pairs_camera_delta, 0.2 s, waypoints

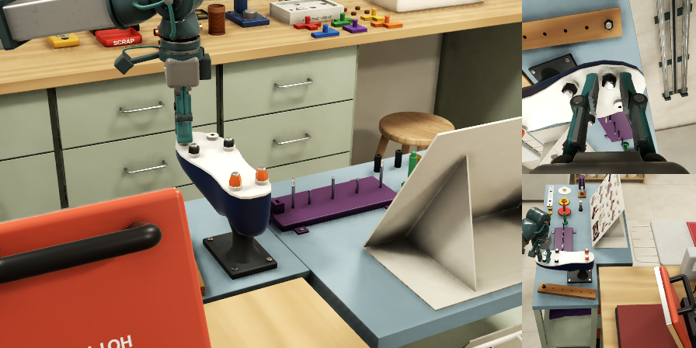R -130 -74 1281, -1 90 44, -17 -43 89, 26. Base. Camera 667, 1 -90 -44

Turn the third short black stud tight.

rotation rx=+0.3 ry=-30.2 rz=-14.8 | base forward=+0 left=+0 turn_left=+0.0
